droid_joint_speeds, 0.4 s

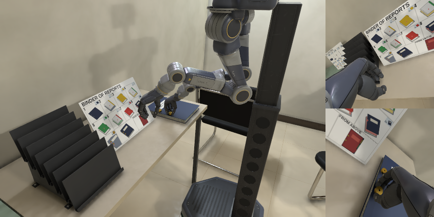R joints 13 -5 -39 76 -32 -44 50, 414 -80 44, 0 0 -100, 99 -12 0, 16, tips 15 32 124, 21 62 126, 4 64 125, -13 57 121, -27 59 109. L joints 55 -20 -21 125 6 -72 -22, 343 302 240, 0 0 -100, -97 -26 0, 20, tips 15 -29 124, 21 -64 126, 4 -64 125, -12 -65 122, -28 -67 109. Torso joints 759. Base. Camera -96 1077 739, 39 -80 -47, -90 -44 -1

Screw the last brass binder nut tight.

[-0.63, 0.70, -0.38, -0.51, 0.21, -1.40, 2.18, 0.99, 0.000, 0.004, 0.000, 0.002, 0.000, -0.001, 0.000, 0.000, 0.000, 0.000, 0.000, 0.000, 0.000, 0.000, 0.000, 0.00, 0.00, 0.00, 0.00, 0.00, 0.00, 0.00, 0.80, 0.000, 0.000, 0.000, 0.000, 0.000, 0.000, 0.000, 0.000, 0.000, 0.000, 0.000, 0.000, 0.000, 0.000, 0.000, 0.000, 0.000, 0.000, 0.000]
